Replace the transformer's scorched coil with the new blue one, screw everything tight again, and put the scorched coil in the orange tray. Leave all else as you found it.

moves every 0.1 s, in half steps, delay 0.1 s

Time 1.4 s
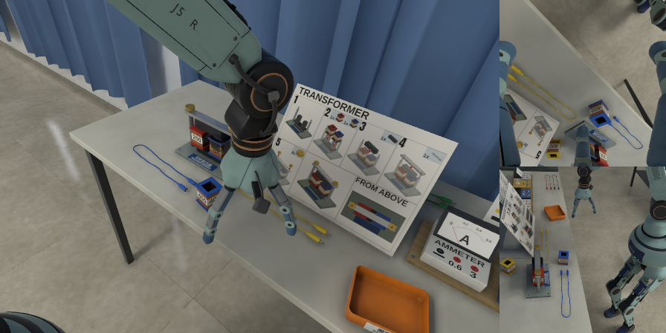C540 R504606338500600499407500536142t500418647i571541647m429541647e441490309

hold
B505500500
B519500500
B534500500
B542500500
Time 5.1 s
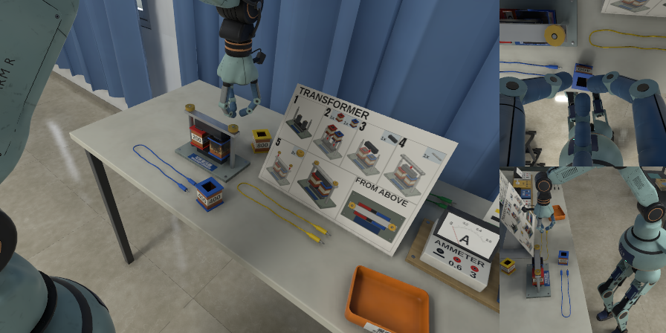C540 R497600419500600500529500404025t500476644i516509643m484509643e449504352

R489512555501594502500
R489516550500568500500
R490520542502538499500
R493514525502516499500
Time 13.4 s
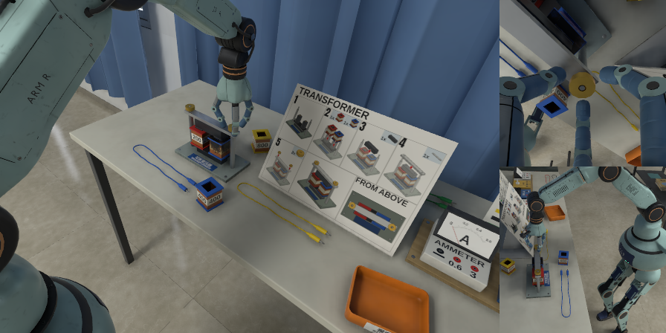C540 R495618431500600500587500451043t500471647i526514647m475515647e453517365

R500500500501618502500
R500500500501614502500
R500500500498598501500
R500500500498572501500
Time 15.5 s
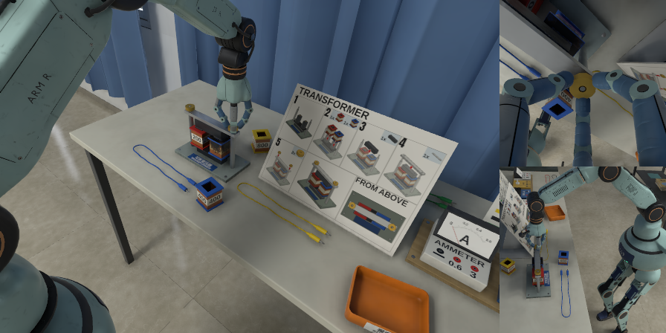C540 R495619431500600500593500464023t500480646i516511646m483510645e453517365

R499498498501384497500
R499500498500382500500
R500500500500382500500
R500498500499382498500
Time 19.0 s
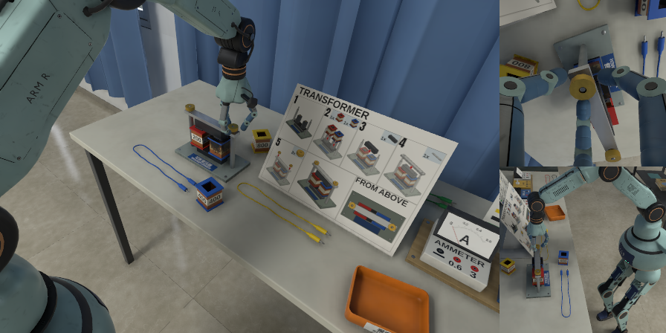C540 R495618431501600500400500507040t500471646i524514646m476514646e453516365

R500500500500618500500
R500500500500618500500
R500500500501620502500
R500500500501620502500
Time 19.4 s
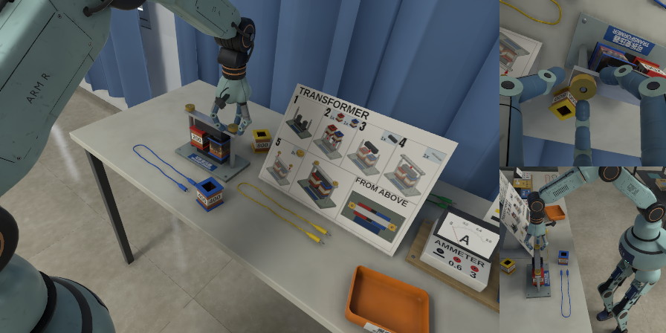C540 R495619431500600500453500588043t500470646i525515646m474515647e453516365

R500500500501618502500
R500500500499620503500
R500500500499618503500
R500500500500618500500
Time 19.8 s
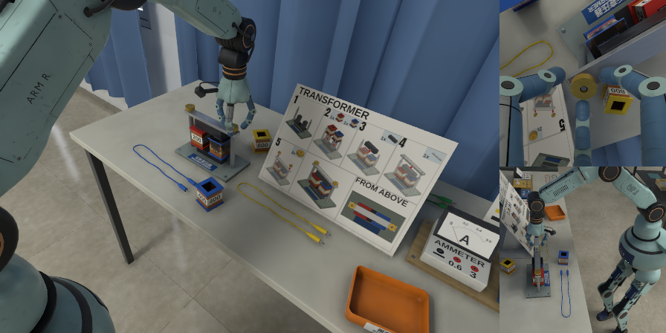C540 R495619431500600500529500596043t500470646i525515646m474515647e453517365

R500500500500618500500
R500500500500618500500
R500500500501618502500
R500500500501620502500
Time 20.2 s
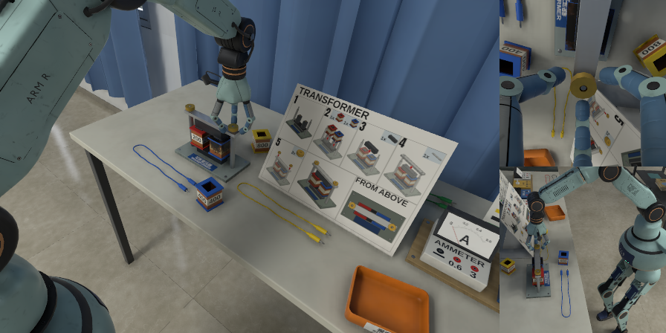C540 R495619431500600500596500527043t500470646i525515646m474515647e453516365

R500500500501618502500
R500500500500618500500
R500500500498618501500
R500500500499618503500
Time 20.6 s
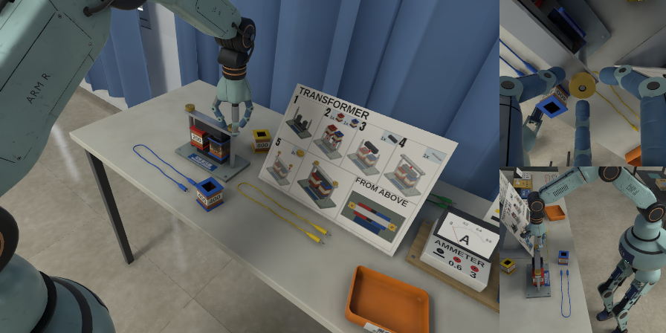C540 R495619431500600500588500452043t500470646i525515646m474515647e453516365

R500500500501620502500
R500500500500614500500
R500500500500596500500
R500500500500572500500
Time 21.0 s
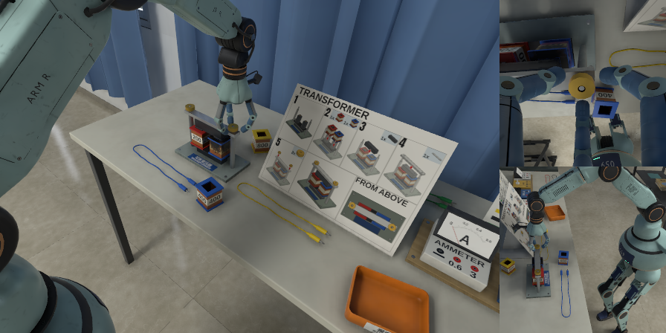C540 R495619431500600500520500402043t500470646i525515646m474515647e453517365

R500500500500540500500
R500500500500514500500
hold
hold
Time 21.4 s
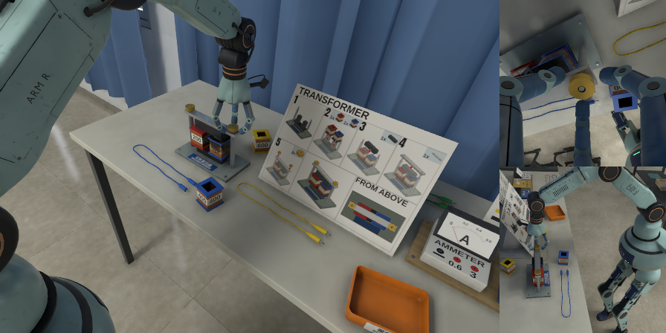C540 R495619431500600500494500400043t500470646i525515646m474515647e453516365

R498500501500496500500t500505500i496497500m505497500
R498500501500490500500t500511500i491494500m510494500
R500500500500484500500t500511500m509495500
R500500500500476500500t500503499i495497498m506497498
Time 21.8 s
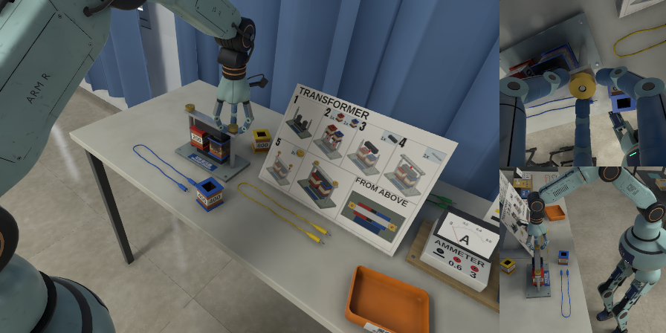C540 R495619431500600500499500400029t500477646i520511646m480511647e453516365

R500500500500452500500t500507496i489494494m511494494
R500500500499424498500t500513493i483490490m518490489
R500498500499402498500t500514493i483489490m518491490
R500498500500390500500t500513494
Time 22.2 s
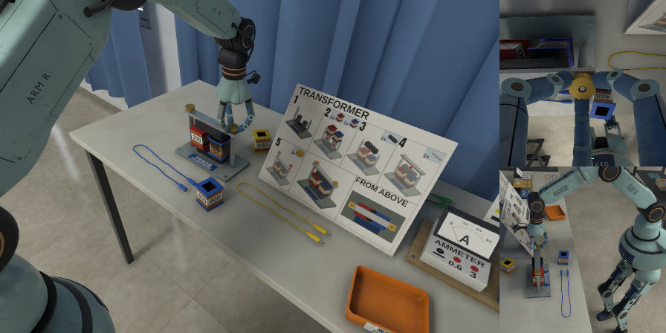C540 R495619431500600500542500409024t500480645i517511645m483509645e453517365

R500498500500384500500
R500496500500384500500i484488491
R500496500500384500500
R500498500502382499500
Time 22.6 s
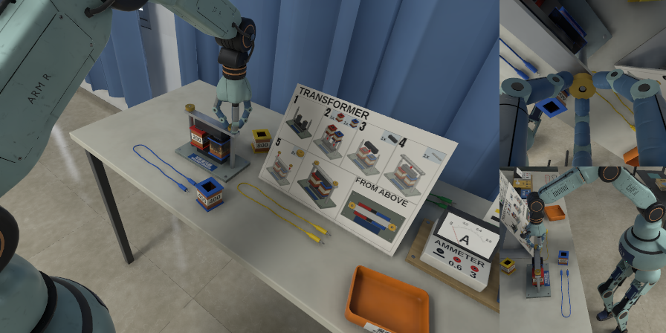C540 R495619431500600500596500473023t500480645i517511645m483509645e453517365

R500498500502382499500
R497498499499380498500
R497498499499382498500
R499498498500382500500
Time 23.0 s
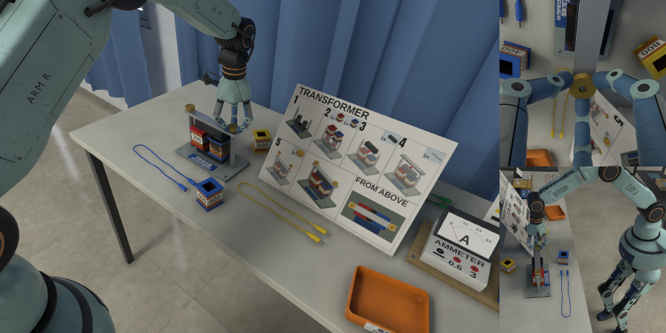C540 R495619431500600500574500567023t500480645i517511645m483509645e453516365

R499498498500384500500
R499498498500382500500i484487490
R499498498499384498500
R499498498499382498500
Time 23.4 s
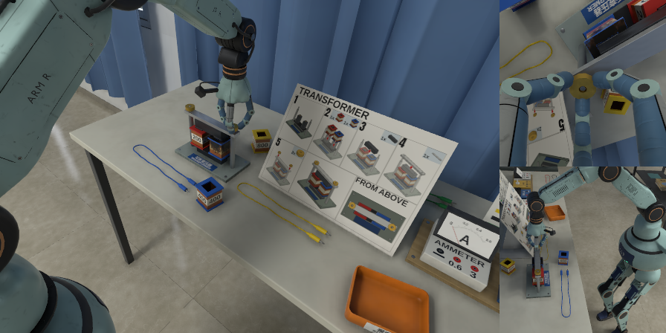C540 R495619431500600500507500600023t500480645i517510645m483509645e453517365

R499498498500382500500
R499498498500382500500
R499498498499380498500
R499498498499382498500
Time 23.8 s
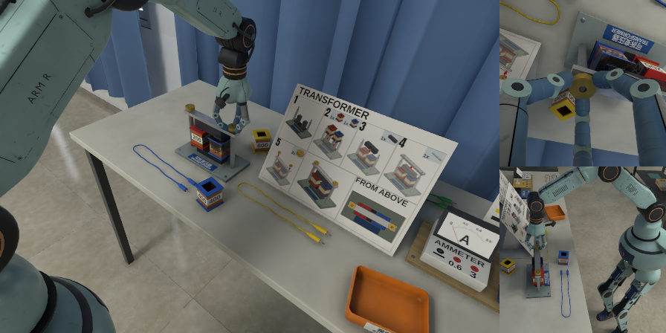C540 R495619431500600500420500560023t500480645i517510645m483509645e453517365

R499498498500382500500
R501498497502382499500
R501498497502384499500
R499498498499388498500i485487490
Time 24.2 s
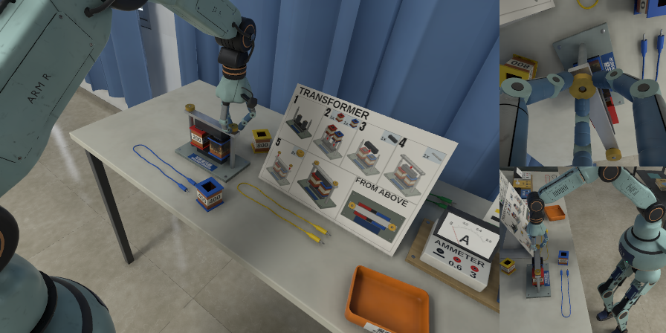C540 R495619431500600500401500487023t500480645i517510645m483509645e453517365

R500498500499404498500
R502498499500426500500
R502498499502460499500
hold
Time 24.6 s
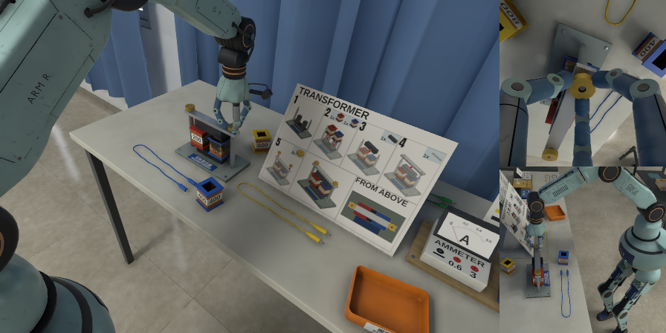C540 R495619431500600500429500430023t500480645i517510645m483509645e453517365

R500498500500498500500
hold
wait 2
R502498499
R502496499
